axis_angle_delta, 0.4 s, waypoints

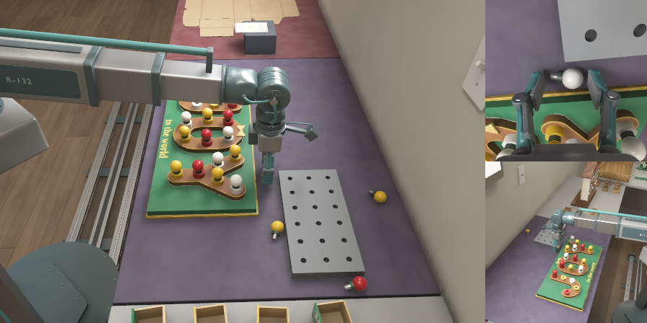R 489 -484 783, 0 0 -100, -76 -64 0, 56. Base. Camera -62 -899 1457, 54 49 -69, 67 -74 0

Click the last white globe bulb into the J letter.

position: 0.0 0.0 -0.7
base: 0.0 0.0 0.0
